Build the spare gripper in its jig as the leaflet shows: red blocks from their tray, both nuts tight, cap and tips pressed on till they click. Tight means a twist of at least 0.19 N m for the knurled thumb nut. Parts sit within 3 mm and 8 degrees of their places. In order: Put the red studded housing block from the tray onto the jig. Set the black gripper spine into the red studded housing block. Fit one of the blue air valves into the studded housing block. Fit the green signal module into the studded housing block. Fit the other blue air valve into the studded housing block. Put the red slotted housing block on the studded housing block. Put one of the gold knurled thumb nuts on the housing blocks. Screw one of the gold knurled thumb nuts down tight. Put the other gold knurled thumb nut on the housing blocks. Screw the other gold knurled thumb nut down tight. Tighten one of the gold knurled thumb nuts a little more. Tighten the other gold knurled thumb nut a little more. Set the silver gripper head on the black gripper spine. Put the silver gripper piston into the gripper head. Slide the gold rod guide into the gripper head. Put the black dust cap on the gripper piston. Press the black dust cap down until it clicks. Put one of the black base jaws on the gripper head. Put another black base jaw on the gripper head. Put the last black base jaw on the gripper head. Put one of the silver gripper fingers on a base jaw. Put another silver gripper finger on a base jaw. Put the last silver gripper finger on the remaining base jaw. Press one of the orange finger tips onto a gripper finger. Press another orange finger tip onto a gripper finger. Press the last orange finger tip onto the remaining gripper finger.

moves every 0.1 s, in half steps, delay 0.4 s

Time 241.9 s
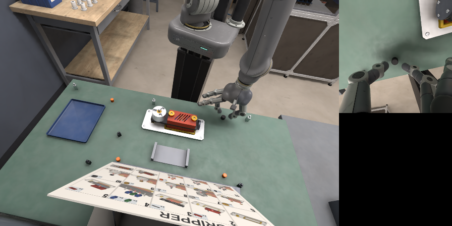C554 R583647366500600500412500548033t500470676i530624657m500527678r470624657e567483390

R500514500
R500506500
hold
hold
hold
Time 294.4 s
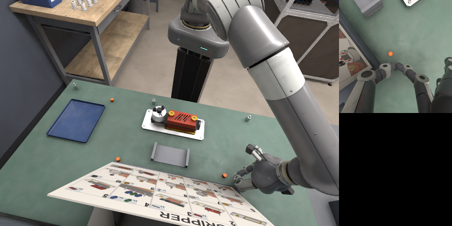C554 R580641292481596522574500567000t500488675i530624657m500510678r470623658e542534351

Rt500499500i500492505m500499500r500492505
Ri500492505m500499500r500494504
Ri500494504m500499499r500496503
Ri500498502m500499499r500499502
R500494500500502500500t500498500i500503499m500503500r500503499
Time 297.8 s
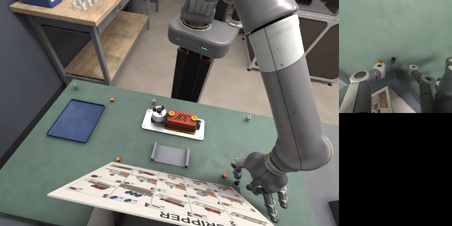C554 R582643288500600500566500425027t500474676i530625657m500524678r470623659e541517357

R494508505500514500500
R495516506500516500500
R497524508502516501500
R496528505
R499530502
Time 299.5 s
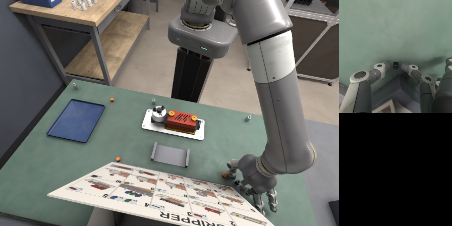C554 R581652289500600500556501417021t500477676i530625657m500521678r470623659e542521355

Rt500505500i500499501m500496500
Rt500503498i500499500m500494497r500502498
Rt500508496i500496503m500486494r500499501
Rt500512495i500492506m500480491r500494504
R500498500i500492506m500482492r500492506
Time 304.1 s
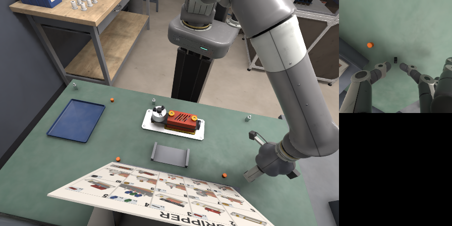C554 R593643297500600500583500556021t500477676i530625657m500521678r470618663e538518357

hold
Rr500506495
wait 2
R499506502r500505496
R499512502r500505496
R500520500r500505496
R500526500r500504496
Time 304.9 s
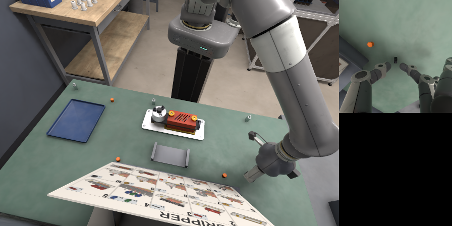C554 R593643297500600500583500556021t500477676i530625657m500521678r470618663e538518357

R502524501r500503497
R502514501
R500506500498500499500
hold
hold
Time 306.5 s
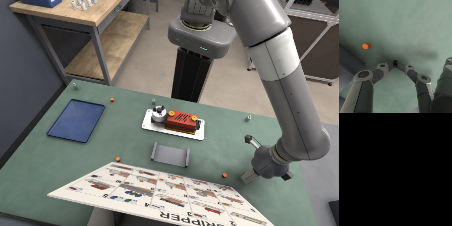C554 R593649297500600500583500556007t500483676i530625657m500513678r470625657e539522355

R497500500t500513495i500493506m500481491
Ri500492506r500492506
R499496502t500512495i500492506r500492506
R498488503i500492506r500492506
R490480507500502500500i500492505r500492505
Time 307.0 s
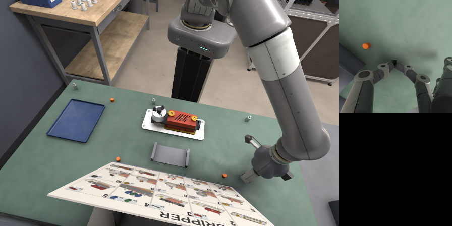C554 R593649297500600500583500556002t500484675i530619662m500510677r470619662e539522355

R476476515i500492505r500492505
R458474526501504498500i500492505r500492505
R443470535501506498500t500512495i500492505r500492505e446458524
R426468544501506498500i500492505m500483493r500492504
R412470554503508500500
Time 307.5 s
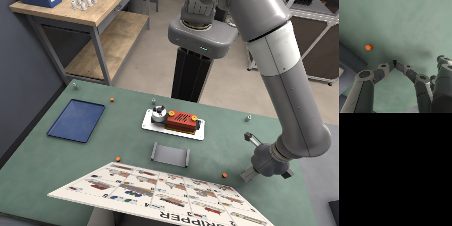C554 R591646299500600499583500555002t500485675i530608670m500510677r470608669e536518357

R401472561503508500500
R397476563502508497500i500499500m500483492r500496502
R394476563502510497500
R393476565503510500500
R393478565503508500500i500498500
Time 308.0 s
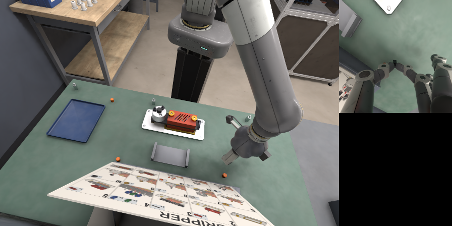C554 R567637313501600500587499549002t500485675i530598675m500510677r470598675e520503368

R396478564504508498500
R394478563504510498500i500497501
R394476563501510498500e450468580
R398478561501508498500
R405480559503508500500
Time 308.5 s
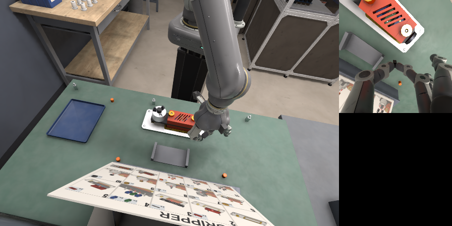C554 R538631331504600501591496541002t500485675i530596676m500510677r470595677e504490387

R420484550503506500500
R435486539503506500500
R451490528
R465492519500502500500
R480496513500502500500
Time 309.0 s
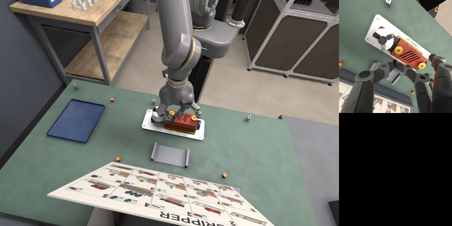C554 R513625347505600501594495534002t500485675i530594676m500510677r470594677e493482408

hold
hold
R500500497502500501500
hold
hold
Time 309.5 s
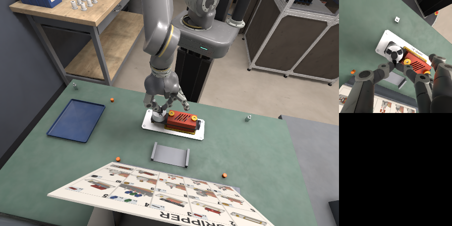C554 R506624351506600501594494532002t500485675i530594676m500510677r470594677e491480414

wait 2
R502500501
hold
R500504500497500500500
R500508500
R501508498499500502500
R501508498498500503500
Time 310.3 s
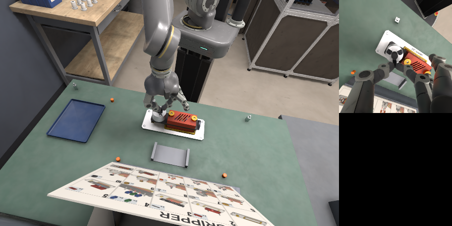C554 R506624351505600502595495532002t500485675i530594676m500510677r470594677e492480414

R502510501
R502510501
R500510500
R498510499
R500510500
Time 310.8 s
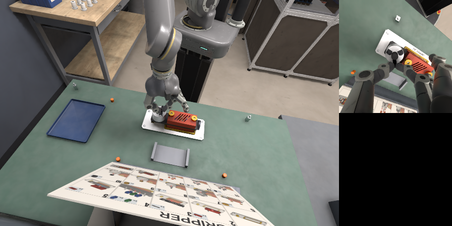C554 R506626351503600500595497532002t500485675i530594676m500510677r470594677e492481412

R500510500
R500510500
R500510500
R502508501
R502508501
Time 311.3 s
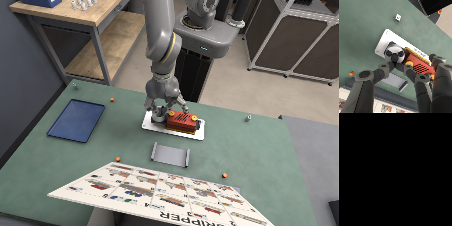C554 R506629351504600500595497532002t500485675i530594676m500510677r470594677e491482410

hold
hold
Rt500509496m500488495
Rt500503499m500496499
R500502500t500499500m500501500
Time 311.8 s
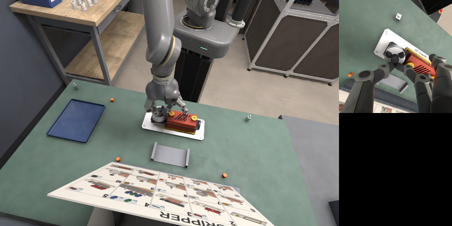C554 R506631351503600499595497532003t500484675i530594676m500511677r470594677e491483409

R500500500t500498500m500502500
R502494501t500497500m500503500
R502484501t500496500m500504500
R504470501500502500500t500490500i500514493m500511500r500515492
R510464503t500492500i500520489r500522487
R526464505500504500500i500522486r500523486
R545468507500506500500i500516489m500504501r500515489
R566478510500508500500i500512491r500510492
R584490511500510500500r500506495
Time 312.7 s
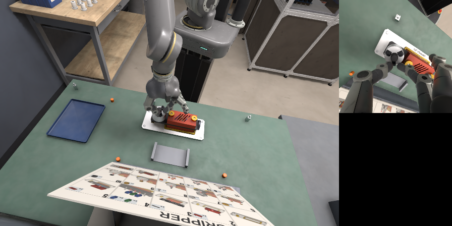C554 R507626351503600499595497532017t500478675i530601673m500518677r470601673e494480413

R603506513502512501500i500503497
R616520515502514501500r500502498
R616524515500514500500i500501499e542506454
R614524516500514500500i500504496e541510453
R610524518500514500500r500503497e551510449
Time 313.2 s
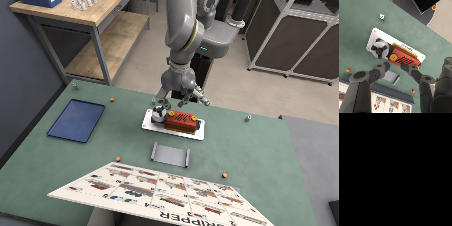C554 R524621353503600499597498524027t500474675i530624658m500524678r470624658e506474411

R609524515500514500500i500504496e560510450
R610522513501512498500i500504496e565512451
R608522514500512497500e568516454
R606524515500514500500e571518456
R612524517500514500500
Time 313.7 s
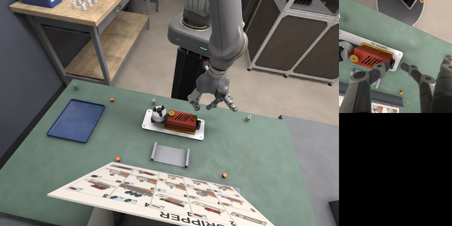C554 R559628358501600499600499509027t500474675i530622660m500524678r470622660e521476397

R616524515500514500500
R612522515500514500500
R602522515500512500500
R586518512498510499500
R567514511498508499500
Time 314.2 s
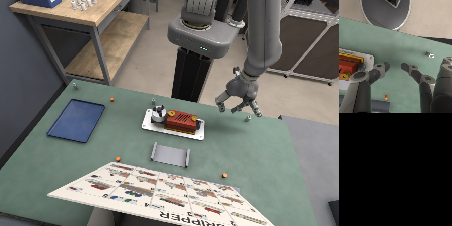C554 R590635361500600500600500496027t500474675i530622660m500524678r470622659e542482385

R545508507500506497500
R528504503
R513502502
R503500502500500500500
R500500500
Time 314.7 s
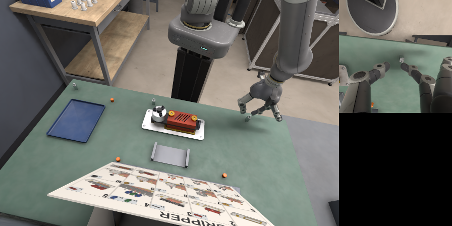C554 R610639364499600500599500487027t500474675i530622660m500524678r470622659e558488380

hold
hold
hold
hold
R498502499500504500500
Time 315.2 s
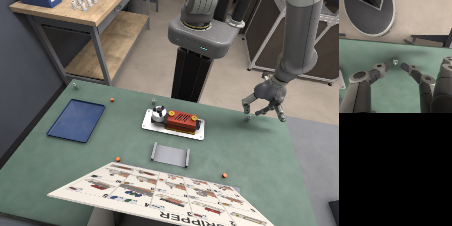C554 R613640365500600500599500486027t500474675i530622660m500524678r470622659e559489380

R498506496500508500500
R499514494500510500500
R501520496500510500500
R500524497500506500500
R498528499
R500528500
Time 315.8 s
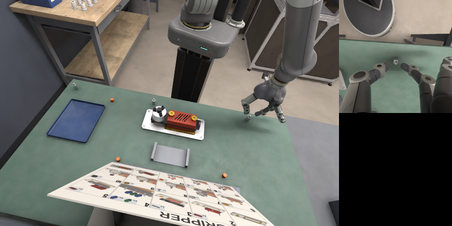C554 R613641364500600500598500482027t500474675i530622660m500524678r470622659e560490379

R499524502
R499516502
R500510500
hold
hold
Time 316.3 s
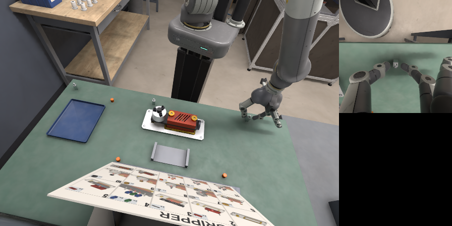C554 R613648363500600500598500478027t500474675i530622660m500524678r470622659e564494376

hold
R499500502t500503501i500503497m500495500r500502498
Rt500511501m500489500
Rt500508501m500497500
R500500500t500505498i500502498m500493497r500502498
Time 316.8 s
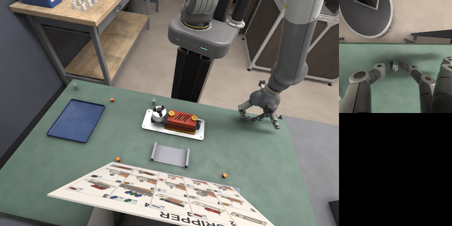C554 R613650363500600500598500478027t500474675i530622660m500524678r470622659e565495375

Rt500504500i500504497m500496500r500503497
Rt500505498i500503497m500493498
Rt500511497i500500499m500486495r500500499
Rt500515494i500493505m500478490r500496503
R500498500t500515494i500492506m500478490r500494505
